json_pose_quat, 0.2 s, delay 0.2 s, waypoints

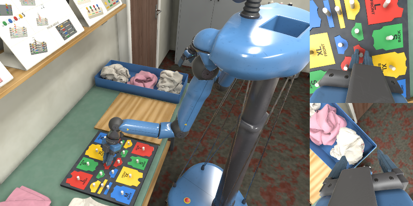R 517 -308 227, 41 -9 -91, -21 -98 0, 94. L 375 561 37, -2 39 -92, 100 6 0, 17. Base. Camera -355 1058 1105, 51 -60 -62, -75 -66 2
{"right": {"position": [0.517, -0.308, 0.227], "rotation": [0.022, 0.971, -0.102, 0.215], "gripper": 0.094}, "left": {"position": [0.375, 0.561, 0.037], "rotation": [0.144, -0.673, -0.712, -0.137], "gripper": 0.017}, "base": [0.000, 0.000, 0.000]}

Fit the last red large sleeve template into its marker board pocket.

{"right": {"rotation": [0.021, 0.973, -0.100, 0.208]}, "left": {"position": [0.375, 0.561, 0.038], "rotation": [0.143, -0.676, -0.709, -0.137], "gripper": 0.030}}
